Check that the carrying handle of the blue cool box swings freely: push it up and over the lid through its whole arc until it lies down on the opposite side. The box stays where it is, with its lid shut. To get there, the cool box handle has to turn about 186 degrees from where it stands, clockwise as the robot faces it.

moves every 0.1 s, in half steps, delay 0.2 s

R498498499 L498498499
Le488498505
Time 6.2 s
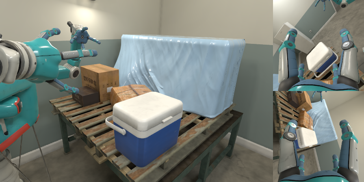C521 R459519350517519597594468490126t500427623i572500623m500572623r428500623e419573284 L434517486547527416413496451126t500573623i573500623m500427623r427500623e388571540

Le480492508
R497496501 Le472488510
L500500500498500504500t500495500i495500500m500505500r505500500e469488511
L511518492496496516500t500488500i488500500m500512500r512500500
L523534482491490529500t500488500i488500500m500512500r512500500
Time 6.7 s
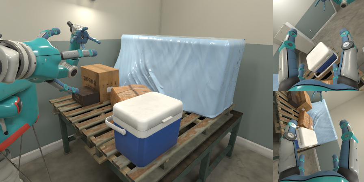C521 R459519350517519597594468490126t500427623i572500623m500572623r428500623e419573284 L434517486547527416413495451126t500573623i573500623m500427623r427500623e384570541

L532550474487486543500t500490500i489500500m500511500r511500500
L535562468481484549500t500494500i489500500m500511500r511500500
L535570467476484551500t500495500i489500500m500511500r511500500
L535572468472484549500t500495500i489500500m500511500r511500500
L533574472468484549500t500494500i489500500m500511500r511500500
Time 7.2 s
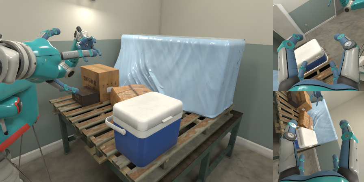C521 R459519350517519597594469490126t500427623i572500623m500572623r428500623e419573284 L442530480545533417426461445100t500557624i555500624m500445624r445500624e379570543

L527572474467484546500t500493500i496500500m500504500r504500500e476532499
L524570476466482543500t500492500i495500500m500505500r505500500
L520566479464480542500t500491500
L517564484461478540500t500499500i491500499m500509499r509500499
L514560487458478537500t500486498i474500494m500526494r526500494
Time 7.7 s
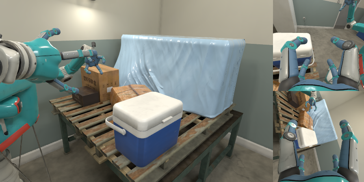C521 R459519350517519597594469490126t500427623i572500623m500572623r428500623e419573284 L450551472545527415461420454079t500547624i545500623m500455623r455500624e374578542

L513556489458478537500t500496499i495500499m500505499r505500499
L512552490459478535500t500499500i507500501m500493501r493500501
L510548494458476532500
L508546497457474531500i509500501
L507542499455474531500
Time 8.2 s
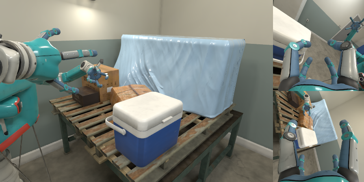C521 R459519350517519597594469490126t500427623i572500623m500572623r428500623e419573284 L455567469556511418500401487064t500541623i537500623m500463623r463500623e365589540

L508542502454474528500m500499500r499500500
L507540504454474528500
L506536505455474526500
L503534506455474526500
L504534509453472525500e504446522
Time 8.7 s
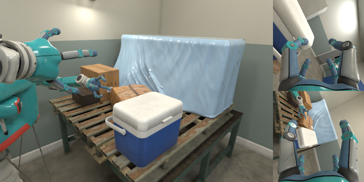C521 R459519350517519597594469490126t500427623i572500623m500572623r428500623e419573284 L458579470574497433525408532072t500542623i542500623m500458623r458500623e355593538

L503534511451470524500e511466513
L503534511452470522500e511498501
L502530510452472522500e507524490
L502532510452470522500e504542484
L500532509453470521500e501554476
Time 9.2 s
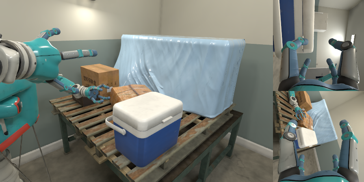C521 R459519350517519597594469490126t500427623i572500623m500572623r428500623e419573284 L459589473590490458528438574072t500542623i542500623m500458623r458500623e355585541

L498532508451470520500
L495532504451470520500
L496532500452470518500
L496530498452472518500
L494530495452472518500
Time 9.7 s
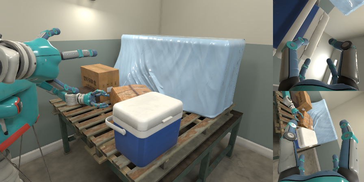C521 R459519350517519597594469490126t500427623i572500623m500572623r428500623e419573284 L459599475599496489511482598072t500542623i542500623m500458623r458500623e355600534

L491530491452470518500
L491530486452468518500
L492528480452470518500e515566415
L492526476452470518500e519560411
L491522470452468518500e523556399
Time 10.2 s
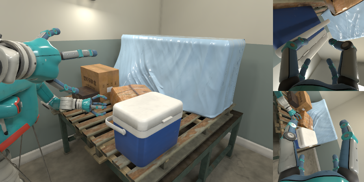C521 R459519350517519597594469490126t500427623i572500623m500572623r428500623e419573284 L457609473598514515482526595072t500542623i542500623m500458623r458500623e355620516

L490518463452468518500
L490514459454468519500
L490510454456466520500
L491502452459464519500
L490496454464466517500
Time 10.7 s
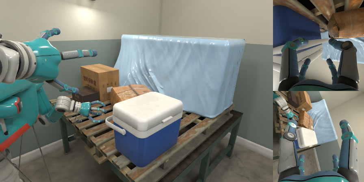C521 R459519350517519597594469490126t500427623i572500623m500572623r428500623e419573284 L455615463586540531450557566072t500542623i542500623m500458623r458500623e362634488

L491490461470470514500e532496386
L493490469478476511500e519490399
L497492485489488508500e508492441
hold
L499498502
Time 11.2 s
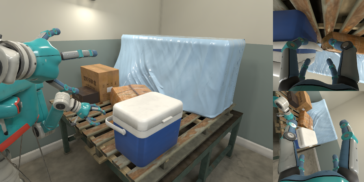C521 R459519350517519597594469490126t500427623i572500623m500572623r428500623e419573284 L452615453570560538429562532072t500542623i542500623m500458623r458500623e371636457

hold
hold
hold
L497496501
L497494501
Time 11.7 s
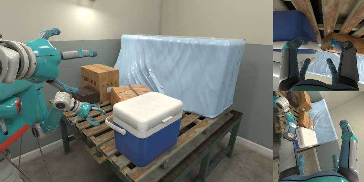C521 R459519350517519597594469490126t500427623i572500623m500572623r428500623e419573284 L452614453570561538428562532072t500542623i542500623m500458623r458500623e372635454

hold
hold
L501500503
L513510509
L526522516
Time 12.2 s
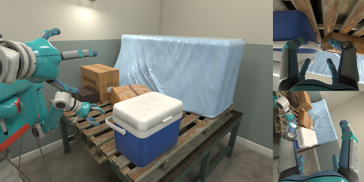C521 R459519350517519597594469490126t500427623i572500623m500572623r428500623e419573284 L452614453570561538428562532072t500542623i542500623m500458623r458500623e372635454

L534528518
L535528518
L535528520501500498500
L533524519
L523504516502502501500
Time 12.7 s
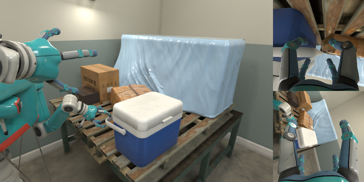C521 R459519350517519597594469490126t500427623i572500623m500572623r428500623e419573284 L460621457570561538428562532072t500542623i542500623m500458623r458500623e372636458

L512476515504502502500
L504454513507506504500
L501438512508508506500
L503424511513512509500e558482483
L510416507520516510500e563474461
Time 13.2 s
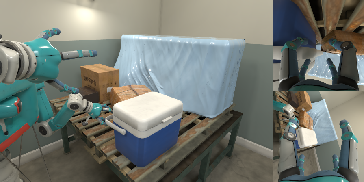C521 R459519350517519597594469490126t500427623i572500623m500572623r428500623e419573284 L465617462570561539428559537072t500542623i543500623m500458623r458500623e377635460

L516408499525522513500e574464449
L523402490530526516500e587452451
L531408480531528518500e586444457
L534420473533530519500e578440466
L537430468533532519500e568442474
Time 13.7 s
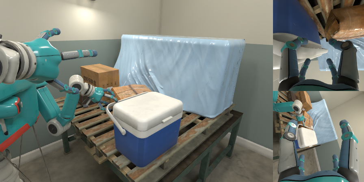C521 R459519350517519597594469490126t500427623i572500623m500572623r428500623e419573284 L470594461569561538432540561072t500542623i544500623m500458623r458500623e397626451

L540438462533532519500i498500501e558444476
L542446459534530518500e548448473
L543452457532530517500i498500500e540452476
L543458457532532517500e536454483
L544464455532532517500e532456490
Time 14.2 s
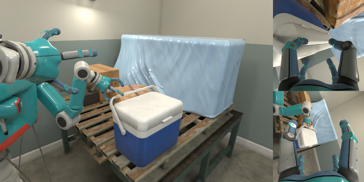C521 R459520350517519597594469490126t500427623i572500623m500572623r428500623e419573284 L481577451569562537449506586072t500542623i543500624m500458623r458500623e414611443

L545470453534532518500e528458490
L543474452532532517500e523462487
L541480452533532515500e521466491
L541484452533532515500
L538488452533532515500
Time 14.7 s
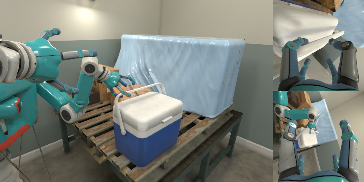C521 R459519350517519597594469490126t500427623i572500623m500572623r428500623e419573284 L493569439569563535478472593072t500542623i542500623m500458623r458500623e423598439

L538492452534532513500
L536496453534532513500
L534500452534532513500
L530506450535532511500i500500499
L530510450536532510500i500500499
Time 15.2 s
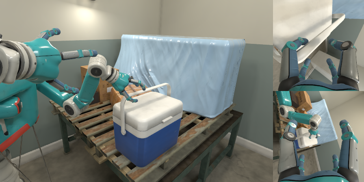C521 R459519350517519597594469490126t500427623i572500623m500572623r428500623e420573284 L504568426570562535511443581072t500542623i542500623m500458623r458500623e428589438

L530514448538530509500i501500500
L529518445539528507500
L528524442537528506500
L526530441538530504500
L523536442540530505500
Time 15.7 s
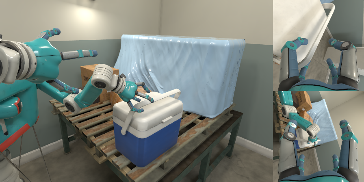C521 R459519350517519597594469490126t500427623i572500623m500572623r428500623e420573284 L512572412574556536536421550072t500542623i543500623m500457623r458500623e430583436

L519540447540528505500e500484491
L516540452538528504500e502486501
L512542459538530504500
L510546464537530506500
L505548464537532506500m500500499
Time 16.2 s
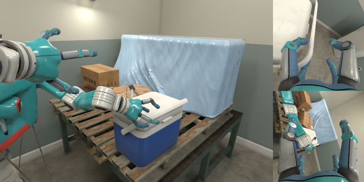C521 R459519350517519597594469490126t500427623i572500623m500572623r428500623e419573284 L519583398581547534548412507072t500542623i543500623m500457623r458500623e430579433

L502550470537532508500e499510506
L500554473537532508500
L498556478534532509500m500499500
L493558483533532510500
L492560489531530509500
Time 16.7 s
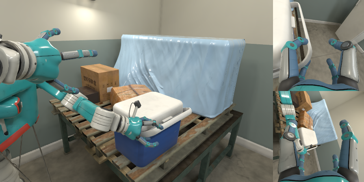C521 R459519350517519597594469490126t500427623i572500623m500572623r428500623e419573284 L521598390587543525549421463071t500542623i543500623m500458623r458500623e429581432

L489560494527526509500
L487558500522520509500
L485556503519516507500
L484548505513512505500
L483536507510508503500
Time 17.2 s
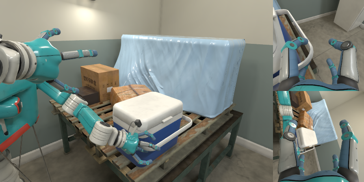C521 R459519350517519597594469490126t500427623i572500623m500572623r428500623e419573284 L519613388588545516544437436072t500542623i543500623m500457623r458500623e428589436

L489520503
hold
L498496499
hold
L494494499t500504500i504500500m500496500r496500500
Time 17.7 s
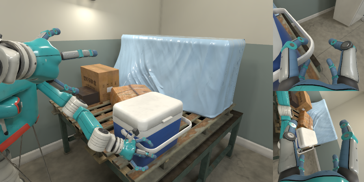C521 R459519350517519597594469490126t500427623i572500623m500572623r428500623e419573284 L516622389587546514542444428072t500542623i543500623m500457623r458500623e426593439

L480486487t500513500i512500500m500488500r487500500
L463478476t500520500i520500500m500480500r479500500
L449468469t500526499i525500500m500475500r474500499
L440462469t500517500i520500500m500480500r480500499
L433456472t500509500
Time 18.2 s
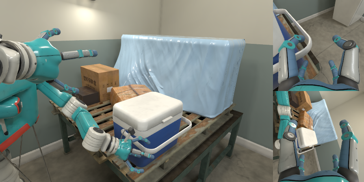C521 R459519350517519597594469490126t500427623i572500623m500572623r428500623e419573284 L511619385587546514541444428101t500558624i557500624m500443624r443500624e426594439

L432452476t500504500
L434452484
L442456490
L451462495
L462470498
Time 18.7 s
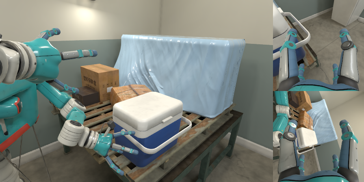C521 R459519350517519597594469490126t500427623i572500623m500572623r428500623e419573284 L494608378587546514541444428126t500573623i573500623m500427623r427500623e424596438

L478480500t500499500
hold
hold
hold
hold
